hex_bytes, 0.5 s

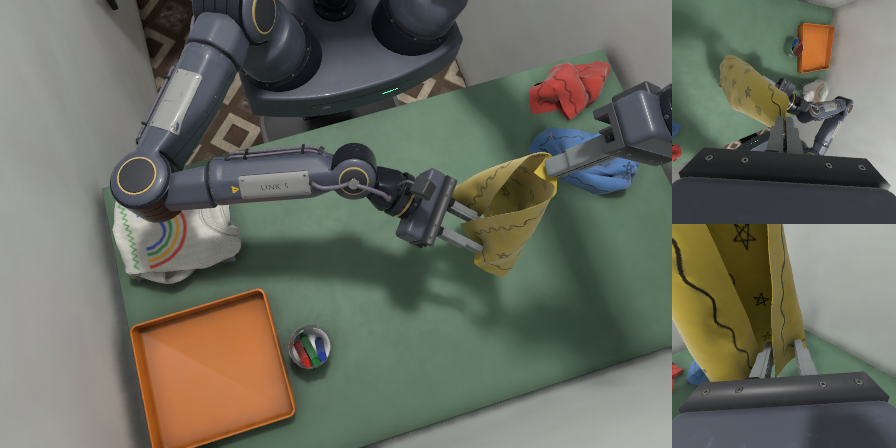R 219 756 178, 88 31 -37, -39 0 -92, 29. L 256 534 208, -57 82 -7, -81 -57 -10, 2. Base. Camera 984, 0 97 25, 100 0 0

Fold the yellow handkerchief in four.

8038067F88017FE803D99800800800800800800F8F800800800
